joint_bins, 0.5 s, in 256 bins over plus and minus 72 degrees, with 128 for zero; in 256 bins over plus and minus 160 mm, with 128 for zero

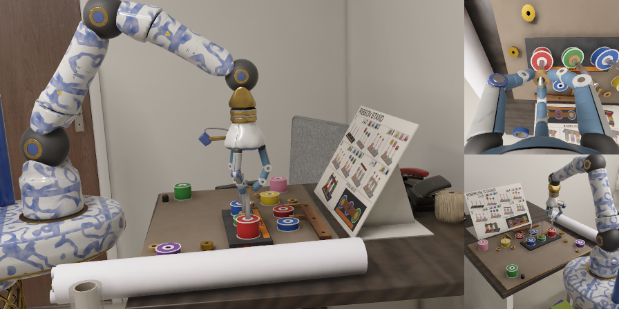R joints 34 27 9 96 -6 58 -67, 481 -218 142, -1 -1 -100, 72 70 -2, 23, tips 0 -21 146, 16 10 145, -16 10 145. Torso joints 528. Base. Camera 68 -1286 449, 33 92 -20, 94 -35 -5

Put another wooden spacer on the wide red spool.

127 134 127 133 127 117 129 15 128 128 128 128 128 128 128 128 128 128 128 128 128
